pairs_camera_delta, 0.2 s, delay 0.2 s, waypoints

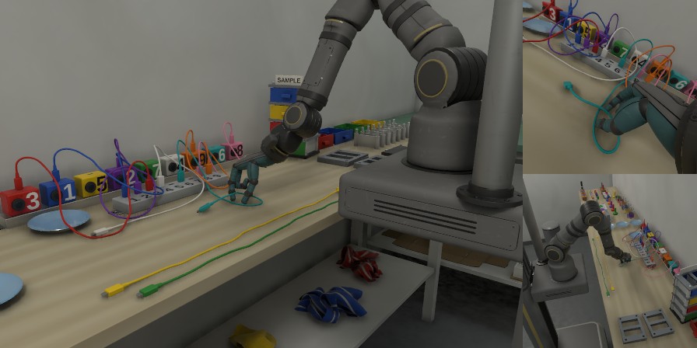R -48 51 1003, -24 97 -3, -77 -17 62, 10, tips 13 24 105, 13 56 106, 5 37 61. Base. Camera 326, 0 -96 -26

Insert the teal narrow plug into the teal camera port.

position x=+0 y=-9 z=-5 rotation rx=-0.2 ry=+0.5 rz=+0.3 grip=+1 thumb thumb_x=+0 thumb_y=+0 thumb_z=+0 index index_x=+0 index_y=+0 index_z=+0 middle middle_x=+0 middle_y=+0 middle_z=+1 | base forward=+0 left=+0 turn_left=+0.0
